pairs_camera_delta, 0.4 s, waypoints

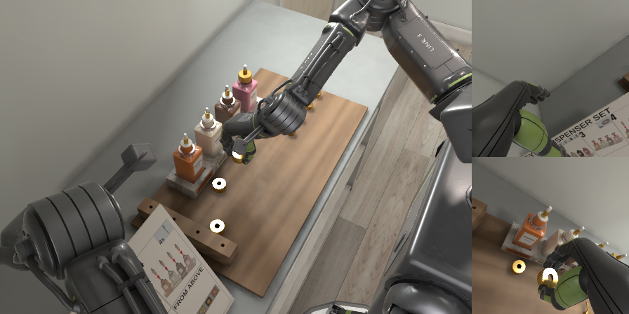R 8 -6 1002, 1 63 77, -72 -53 45, 27, tips 16 27 124, 24 68 125, 6 71 125, -10 42 57, -22 42 51. L -212 130 550, 1 62 78, 86 39 -32, 96, tips 15 12 123, 21 -106 124, 4 -106 125, -13 -107 122, -28 -104 102. Base. Camera 920, -1 -63 -78

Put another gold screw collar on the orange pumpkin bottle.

R: position x=-30 y=-25 z=-31 rotation rx=-0.5 ry=-23.9 rz=-29.5 grip=-14 thumb thumb_x=+1 thumb_y=+15 thumb_z=-5 index index_x=-1 index_y=-7 index_z=-2 middle middle_x=+0 middle_y=-8 middle_z=-2 ring ring_x=-1 ring_y=+1 ring_z=-1 little little_x=+0 little_y=+0 little_z=+0 | L: position x=+0 y=+0 z=+0 rotation rx=+0.0 ry=-0.1 rz=+0.1 thumb thumb_x=+0 thumb_y=+0 thumb_z=+0 | base forward=+0 left=+0 turn_left=+0.0
